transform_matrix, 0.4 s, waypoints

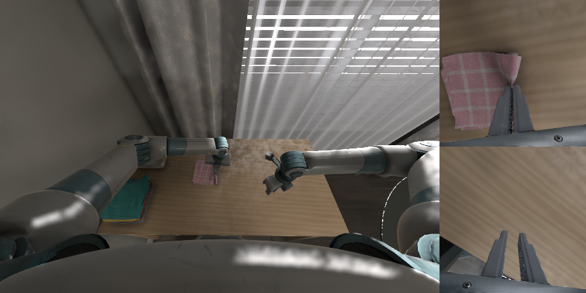R 355 -241 912, 0 0 -100, 42 -91 0, 20. L 518 20 788, 1 9 -100, -8 -99 -10, 3. Base. Head 0 54. Camera 128 -2 1591, 58 0 -82, 0 -100 0
right matrix: 0.906 0.422 -0.004 0.355 0.422 -0.906 0.000 -0.241 -0.004 -0.001 -1.000 0.912; gripper: 0.020
left matrix: 0.997 -0.077 0.005 0.518 -0.078 -0.992 0.095 0.020 -0.002 -0.095 -0.995 0.788; gripper: 0.003
base: 0.000 0.000 0.000
head: -0.002 0.951

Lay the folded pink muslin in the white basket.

right matrix: 0.909 0.416 0.004 0.355 0.416 -0.909 0.005 -0.241 0.006 -0.003 -1.000 0.912
left matrix: 0.996 -0.084 0.009 0.519 -0.084 -0.992 0.097 0.030 0.000 -0.097 -0.995 0.848; gripper: 0.000
base: 0.000 0.000 -0.001
head: -0.015 0.952
